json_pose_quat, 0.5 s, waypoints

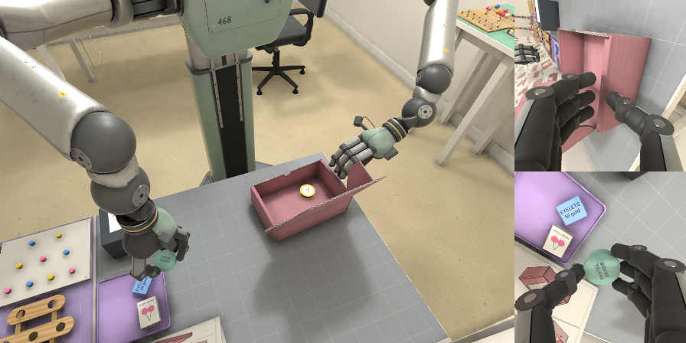R 537 -382 119, 2 -1 -100, -56 83 -2, 38, tips 0 -27 144, 23 21 145, 0 29 147, -23 21 145. L 491 98 85, -4 -85 -53, 1 53 -85, 11, tips 0 16 145, 23 -14 147, 0 -13 147, -23 -13 147. Base. Camera 846 -313 686, -58 27 -77, 45 89 -2
{"right": {"position": [0.537, -0.382, 0.119], "rotation": [0.009, -0.292, 0.956, -0.008], "gripper": 0.038, "thumb": [0.000, -0.027, 0.144], "index": [0.023, 0.021, 0.145], "middle": [0.000, 0.029, 0.147], "ring": [-0.023, 0.021, 0.145]}, "left": {"position": [0.491, 0.098, 0.085], "rotation": [0.014, -0.012, -0.874, 0.486], "gripper": 0.011, "thumb": [0.000, 0.016, 0.145], "index": [0.023, -0.014, 0.147], "middle": [0.000, -0.013, 0.147], "ring": [-0.023, -0.013, 0.147]}, "base": [0.000, 0.000, 0.000]}

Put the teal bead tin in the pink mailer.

{"right": {"position": [0.511, -0.291, 0.118], "rotation": [0.017, -0.106, 0.994, -0.004], "gripper": 0.024, "thumb": [0.000, -0.020, 0.143], "middle": [0.000, 0.018, 0.145], "ring": [-0.023, 0.020, 0.145]}, "left": {"thumb": [0.000, 0.015, 0.145], "middle": [0.000, -0.014, 0.147], "ring": [-0.023, -0.014, 0.147]}}
